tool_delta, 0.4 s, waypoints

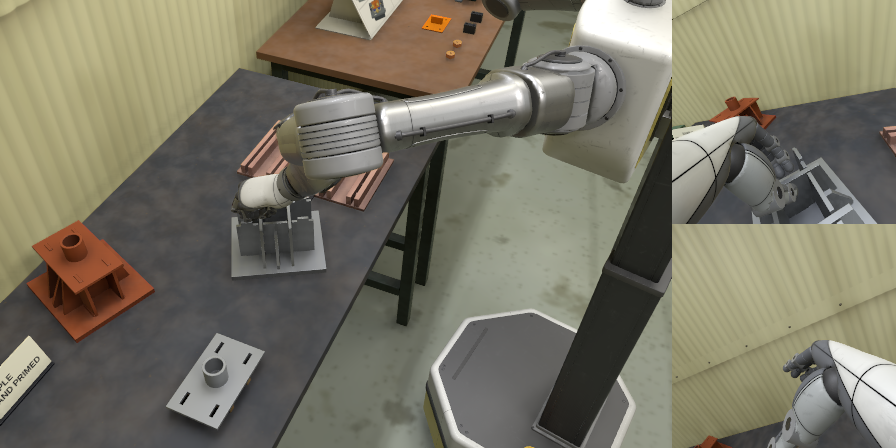R 28 534 1390, -61 46 -64, -76 -10 65, 104, tips 9 -10 133, 25 112 135, 7 113 135, -11 113 131. L -159 930 966, -9 95 31, 100 9 3, 15, tips 16 -34 134, 24 -66 136, 7 -66 135, -11 -41 66. Camera 1037, 0 71 71, 100 0 0

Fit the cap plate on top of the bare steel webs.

R500499499500500500500 L458488444498491499532t497517500i502483500m500483500r500498505
